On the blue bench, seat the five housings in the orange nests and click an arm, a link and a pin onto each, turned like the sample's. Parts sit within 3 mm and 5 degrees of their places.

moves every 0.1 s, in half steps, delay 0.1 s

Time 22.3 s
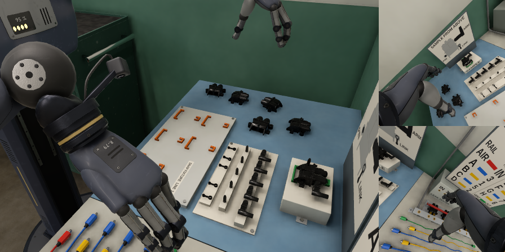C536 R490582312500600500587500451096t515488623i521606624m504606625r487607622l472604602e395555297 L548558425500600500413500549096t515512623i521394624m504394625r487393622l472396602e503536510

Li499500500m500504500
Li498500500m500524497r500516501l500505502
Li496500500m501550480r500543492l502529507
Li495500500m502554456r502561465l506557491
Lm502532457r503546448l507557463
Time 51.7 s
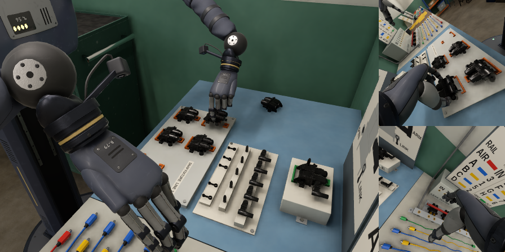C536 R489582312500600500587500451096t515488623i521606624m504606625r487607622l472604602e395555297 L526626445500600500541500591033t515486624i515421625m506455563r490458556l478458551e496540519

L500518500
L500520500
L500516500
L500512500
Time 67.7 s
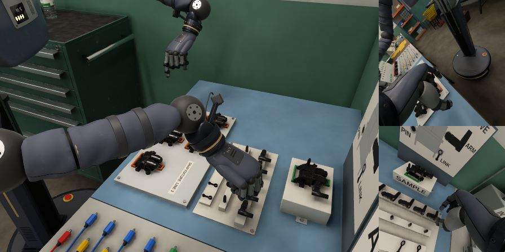C536 R534623355511599504587492452011t515528624i515565625m506544574r490540566l479539559e435570327 L497607492499600499563501578045t515494624i515412626m506456574r490460566l478461560e448539543

R500516500498502499500 L575500592501450498500
R500500500 L565498578501458498500
R500498500 L551500561501468498500
L528500534501482498500
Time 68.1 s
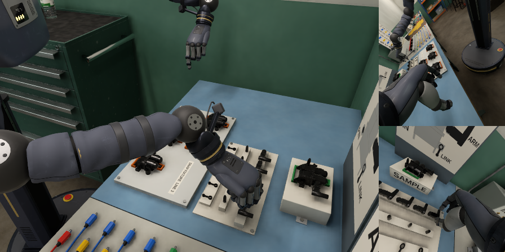C536 R534625355512599503587491451011t515528624i515565625m506544574r490540566l479539559e435570328 L510607509500600499536501593045t515494624i515412626m506456574r490460566l478461560e449540542

hold
hold
hold
R504510508500498500500
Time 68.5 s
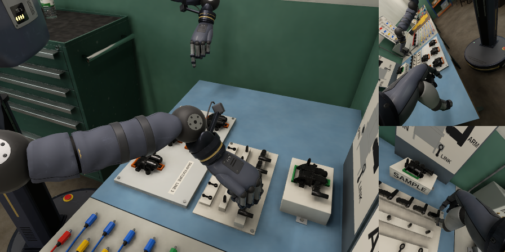C536 R535625355512599503587491451011t515528624i515565625m506544574r490540566l479539559e435570328 L511607510500600500533500594045t515494624i515412626m506456574r490460566l478461560e449540542

R510522514
R510528514500498500500
R508528510
R502524504
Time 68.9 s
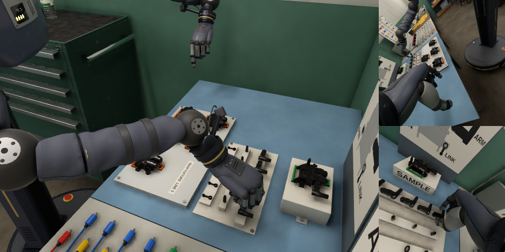C536 R536630358512599503588491453011t515528624i515565625m506544574r490540566l479539559e437573331 L512607510500600500533500594045t515494624i515412626m506456574r490460566l478461560e449540542

R499516502
R500508500
R500504500
hold
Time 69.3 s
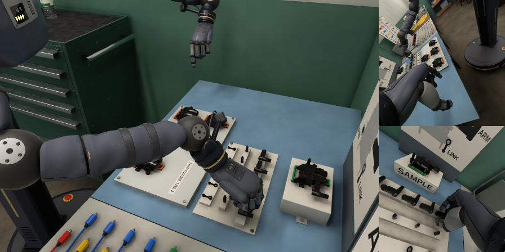C536 R536632358512599504588491453011t515528624i515565625m506544574r490540566l479539559e437573332 L512607510500600500533500594045t515494624i515412626m506456574r490460566l478461560e449540542

hold
Rt500505500i500496500
hold
Rt500505500i500496500
Rt500505500i500496500
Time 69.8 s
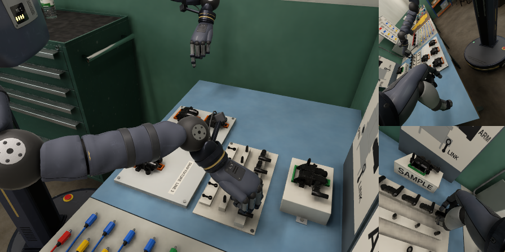C536 R536632358512599504588491453005t515533624i515561625m507544574r490540566l479539559e437574332 L512607510500600500533500594045t515494624i515412626m506456574r490460566l478461560e449540542

Rt500505500i500496500
Rt500501500i500499500
Rt501504498i501496498r500500499
Rt501509497i502492497m500500497r500500497l500500498
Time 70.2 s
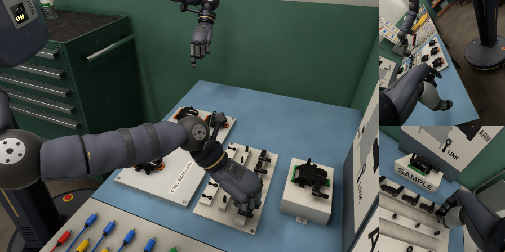C536 R536632358512599504588491453003t515534625i515560626m507544574r490540566l479539559e437573332 L511607510500600500533500594045t515494624i515412626m506456574r490460566l478461560e449540542

Rt501512496i502490496
Ri501490497m500500497r500500497l501500497
Rm500500497r500500497
Rm500500497r500500497l501501498
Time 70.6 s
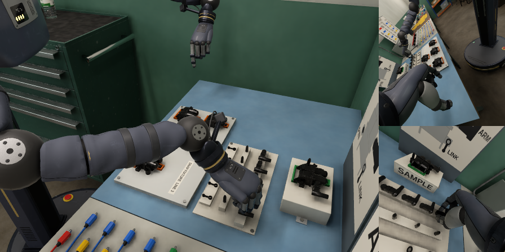C536 R536632358512599503588491453001t515536624i516559625m507544571r490540563l479539557e437574332 L512607510500600500533500594045t515494624i515412626m506456574r490460566l478461560e449540542

Rt501510497m500500497r500500497l500500498
hold
Rm500500497r500501497l500500498
R500496500
R500488500m500500497l500501498
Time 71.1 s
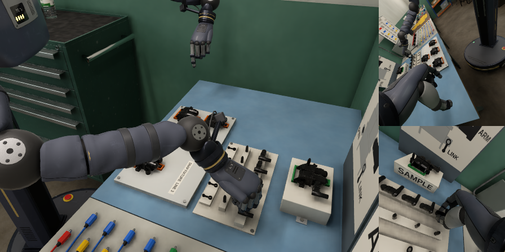C536 R536632358512599504588491453001t515536624i516559625m507544566r491541558l479540553e437573332 L512607510500600500533500594045t515494624i515412626m506456574r490460566l478461560e449540542

R496468502m500500497r499501498l500501498
R489444505e497478476
R468440515
R438456528502498501500m500501499r500502499l500501499
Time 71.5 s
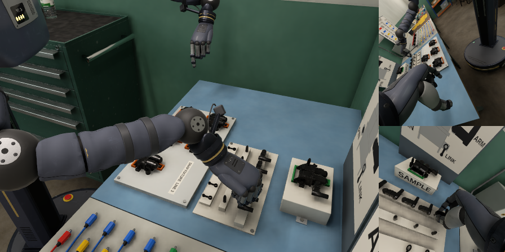C536 R535624359512599503588491453001t515536624i516559625m507544563r490541556l478541551e436570328 L512607510500600500533500594045t515494624i515412626m506456574r490460566l478461560e449540542

R416480538
R410492540503500499500
R408500544504500501500
R408502544e463506480
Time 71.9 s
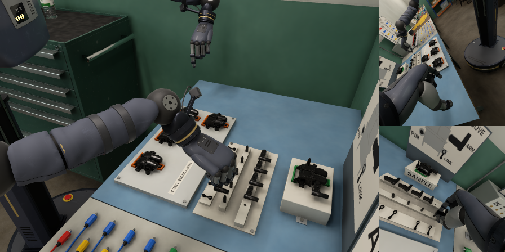C536 R517619366513599505588491453001t515536624i516559625m507545563r490543556l478542551e426572322 L511607510500600500533500594045t515494624i515412626m506456574r490460566l478461560e449540542

R408502544503500502500e468504483
R408502544
R408502544
R408502544502500501500
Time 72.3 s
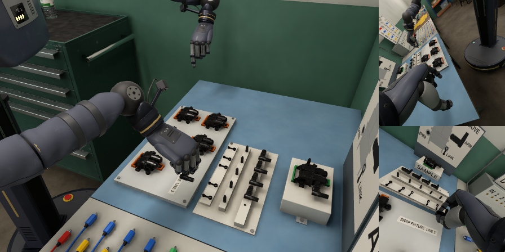C536 R495619377512599507588492453001t515536624i516559625m507545563r490543556l478542551e419574319 L512607510500600500533500594045t515494624i515412626m506456574r490460566l478461560e449540542

R409506542503500502500
R409512542503500502500e472518503
R426524534e477518506
R454540522
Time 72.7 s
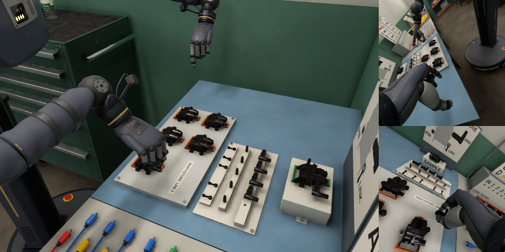C536 R479621385512599509588494453001t515536624i516559625m507545563r490543556l478542551e413578320 L511607510500600500533500594045t515494624i515412626m506456574r490460566l478461560e449540542

R480540511
R495522504
hold
hold
